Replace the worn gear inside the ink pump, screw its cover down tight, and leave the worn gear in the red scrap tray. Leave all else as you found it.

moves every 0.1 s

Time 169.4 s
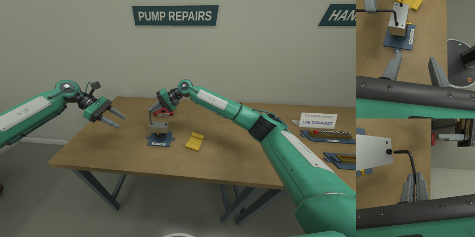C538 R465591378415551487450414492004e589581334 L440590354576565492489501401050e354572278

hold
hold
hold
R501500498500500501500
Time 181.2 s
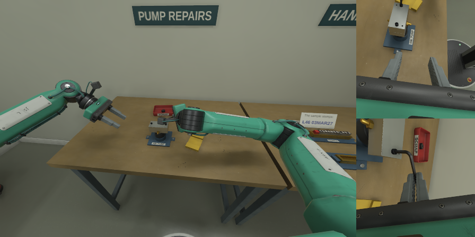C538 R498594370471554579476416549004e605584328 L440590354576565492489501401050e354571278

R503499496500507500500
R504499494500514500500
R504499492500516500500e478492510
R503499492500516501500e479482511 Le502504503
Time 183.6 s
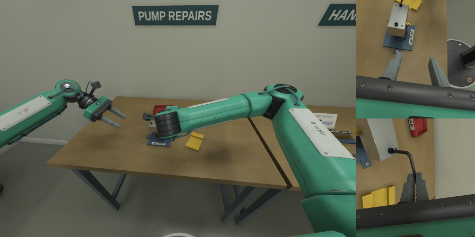C538 R500591364508556583501417556004e586553336 L440590354576565492489501401050e354572278

R514492496482497518500e545502488
R523499492473499527500e561526482
R527505489466500532500e568541475
R528508488463504535500e566541469
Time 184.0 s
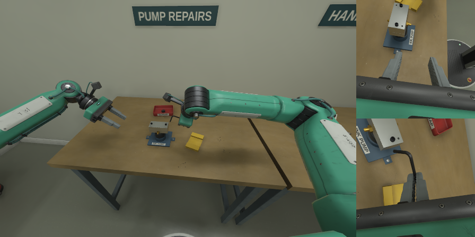C538 R509592361480582554527452583004e608561329 L440590354576565492489501401050e354573278

R527507488463510535500
R524508490465520532500
R520510492467529527500
R516512494470535520500
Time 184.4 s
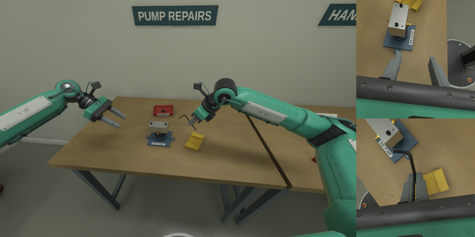C538 R518596357454586523563513577004e627573317 L440590354576565492489501401050e354572278

R514513496473539515500
R513513497474540513500
R513513496473539512500e513508487
R513513496473539511500e513507487
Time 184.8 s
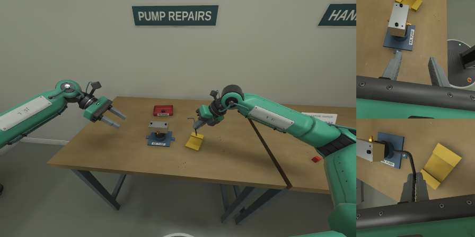C538 R523601356450585517586547520004e633578311 L440590354576565492489501401050e354572278

R513515497473538510500e511507488
R511523497476533509500
R509532498481526507500
R505534498489515504500
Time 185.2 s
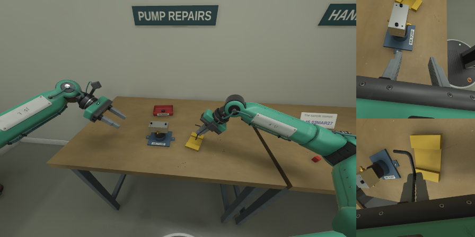C538 R527612355447583513577555467004e637582305 L440590354576565492489501401050e354572278

R502529498
R500516499
R500505499
hold
hold
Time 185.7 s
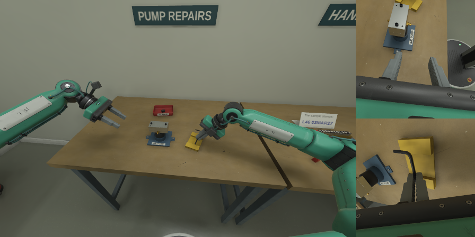C538 R528618355447583513576554465004e638585303 L440590354576565492489501401050e354572278

hold
R500499499
R499499499
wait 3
R500508499498499502500
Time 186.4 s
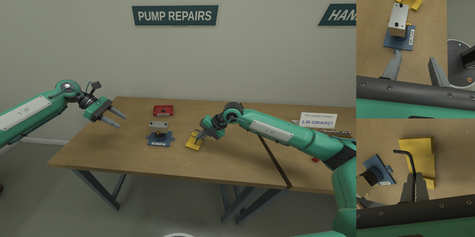C538 R527618355447583513576554465004e638585304 L440590354576565492489501401050e354572278

R500516499496497504500
R500518499
R501513500
R500507499500500500500
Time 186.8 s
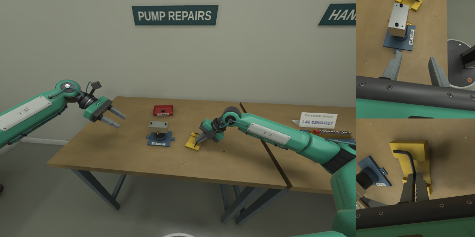C538 R527625355443582508575556465004e638588302 L440590354576565492489501401050e354572278

hold
hold
R500499499500500500510
R500499500500500500505
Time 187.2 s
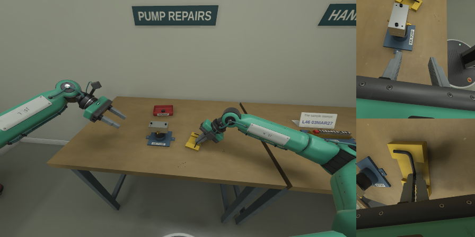C538 R527625355443582508575556465005e638589302 L440590354576565492489501401050e354572278

hold
hold
R500499499
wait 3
R507489498
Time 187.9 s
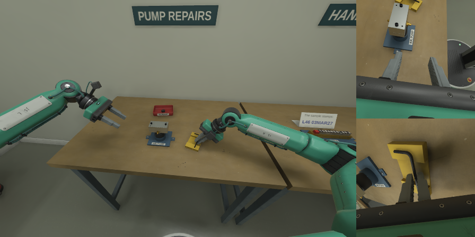C538 R527625355443582508575556465008e637589302 L440590354576565492489501401050e354572278

R513480497
R516476496
R514480496
R509487498
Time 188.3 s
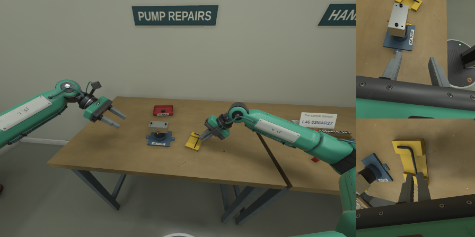C538 R533617354443582508575556465008e641585299 L440590354576565492489501401050e354572278

hold
R500499499
hold
R501497499500500499540
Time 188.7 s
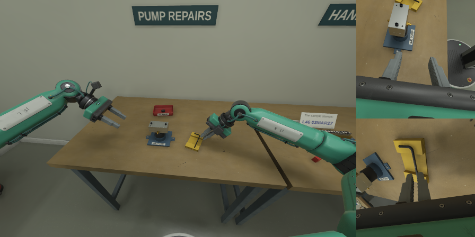C538 R533616354443582508575556465008e642584299 L440590354576565492489501401050e354572278

R502486497502501498540
R504473495503503496540
R507456492505505494500e501478504
R508447491506505493500e500472506
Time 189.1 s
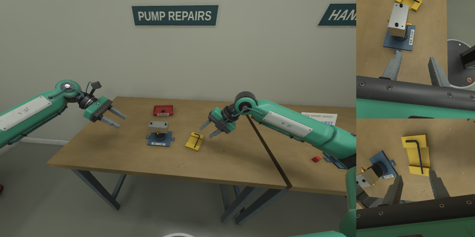C538 R535603352449585515577553464050e642579300 L440590354576565492489501401050e354572278

R507454492505504494500
R504468494503503495500
R502484497502502498500
hold
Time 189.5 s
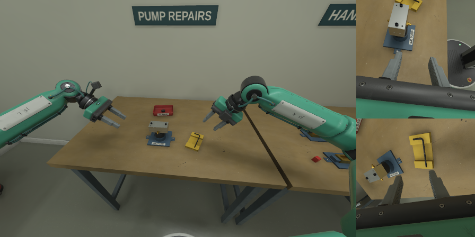C538 R537591351455587521578550463050e642572301 L440590354576565492489501401050e354572278

R501499499500500500500
hold
hold
R500500499
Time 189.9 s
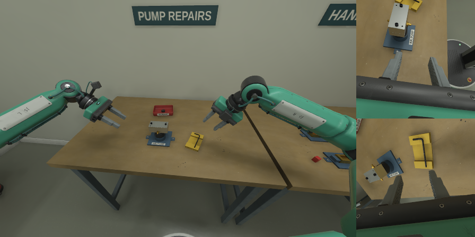C538 R537591351455587521579550463050e642572301 L440590354576565492489501401050e354572278

hold
R500500499
R500500499
hold
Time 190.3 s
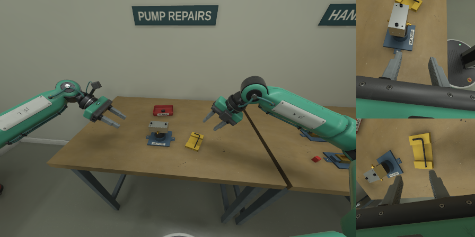C538 R537592351455587521579550463050e642572301 L440590354576565492489501401050e354572278

hold
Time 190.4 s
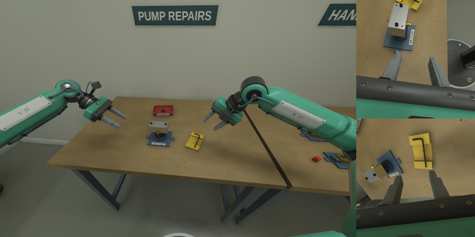C538 R537592351455587521579550463050e642572301 L440590354576565492489501401050e354572278

hold
hold
hold
hold
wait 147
done
